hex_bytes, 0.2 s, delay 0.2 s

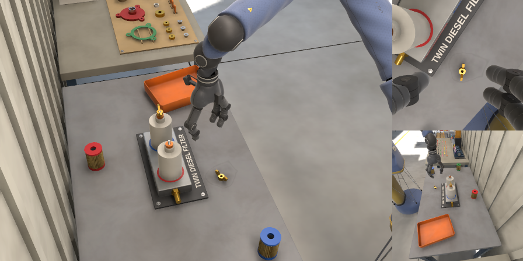R 40 980 1020, 1 100 -1, 69 0 72, 69, tips 0 -47 177, 15 44 178, -15 45 178. Base. Camera 1164, 1 70 72, 100 -1 0

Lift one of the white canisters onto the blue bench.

86E6D776381580395674F8008008008008008008008008007FF7FF7FD
